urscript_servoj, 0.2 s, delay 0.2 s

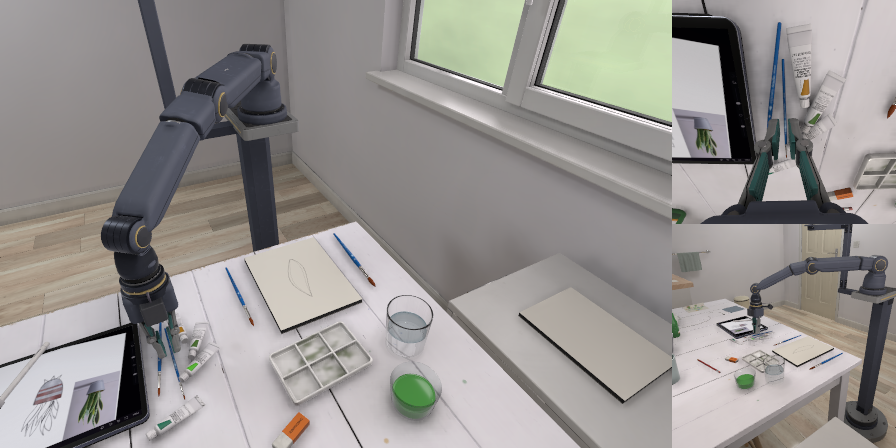R joints 35 85 -8 31 12 61 -44, 607 -363 40, 7 0 -100, -5 100 0, 11. Camera 1123 -309 600, -72 38 -57, 46 89 1
servoj([0.6083, 1.4789, -0.1443, 0.5493, 0.2092, 1.0678, -0.7658])
rq_move(226)

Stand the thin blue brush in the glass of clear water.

servoj([0.6058, 1.4813, -0.1432, 0.5589, 0.2095, 1.0544, -0.7650])
